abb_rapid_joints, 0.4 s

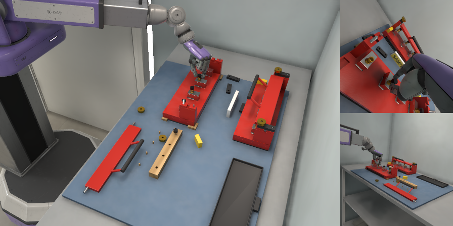R joints -32 82 132 -37 -57 37, 685 287 91, 5 -28 -96, 100 6 4, 0, tips 15 37 122, 15 66 123, 7 32 70, -8 29 65, -17 31 57. Torso joints 668. Base. Camera 1029 -627 820, -33 64 -69, 89 46 0
MoveAbsJ [-32.0,82.1,131.8,-36.6,-57.2,36.7], vmax, fine, tool0;
g_MoveTo 0.0;
Set_thumb [14.8,36.8,121.7];
Set_index [15.4,65.6,122.7];
Set_middle [7.3,32.1,70.0];
Set_ring [-7.9,28.7,64.8];
Set_little [-17.0,31.0,56.8];
Set_torso [668.0];
Set_base [0.0,0.0,0.0];

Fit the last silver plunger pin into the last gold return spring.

MoveAbsJ [-32.0,84.0,128.9,-35.9,-58.7,35.4], vmax, fine, tool0;
g_MoveTo 12.5;
Set_thumb [14.8,25.0,121.6];
Set_index [14.8,72.5,122.7];
Set_middle [6.8,32.5,78.4];
Set_ring [-7.9,29.7,71.2];
Set_little [-17.1,31.5,64.2];
